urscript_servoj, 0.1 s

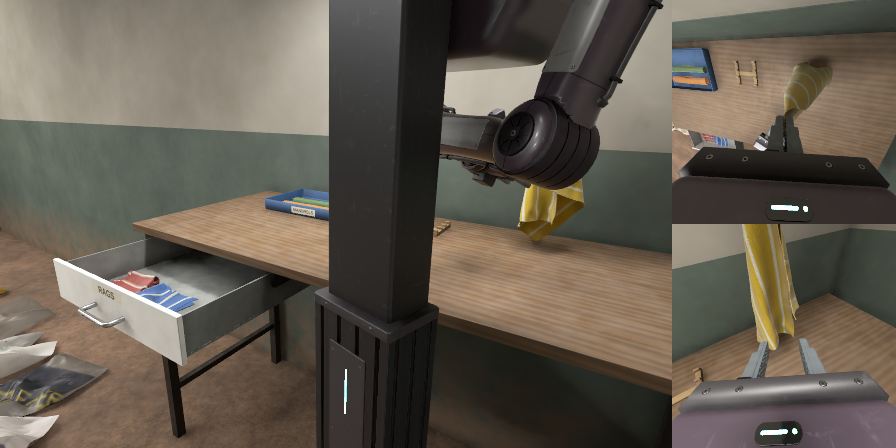R joints -17 -7 -67 95 81 -9 -8, 363 24 1048, 87 -22 -44, -24 -97 0, 43. L joints 124 -15 -130 67 -80 50 167, 501 4 1252, -10 27 -96, 17 -94 -28, 2. Torso joints 944. Base. Camera -515 -378 1202, 62 73 -28, 76 -65 0
servoj([-0.2967, -0.1161, -1.1669, 1.6661, 1.4197, -0.1521, -0.1398]) # right
rq_move(155) # right
servoj([2.1620, -0.2579, -2.2755, 1.1699, -1.3927, 0.8763, 2.9156]) # left
rq_move(251) # left
set_torso([0.944])
set_base([0.000, 0.000, 0.0000])

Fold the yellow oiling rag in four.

rq_move(255) # left
